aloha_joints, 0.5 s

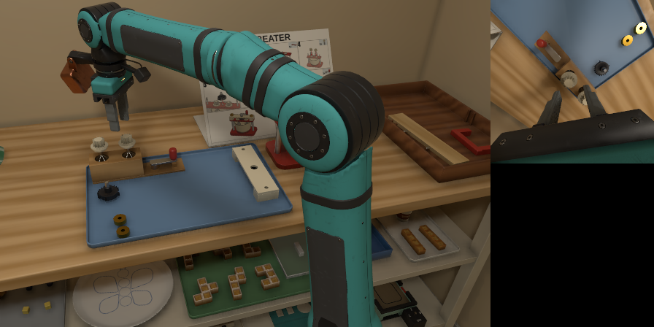R joints -36 7 87 -1 86 -30, 605 391 159, 0 -1 -100, -92 40 -1, 42. Camera -332 316 662, 80 -20 -57, -22 -97 3
[-0.627, 0.122, 1.511, -0.012, 1.509, -0.531, 0.38]

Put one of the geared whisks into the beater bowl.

[-0.689, 0.177, 1.478, -0.004, 1.485, -0.530, 0.38]
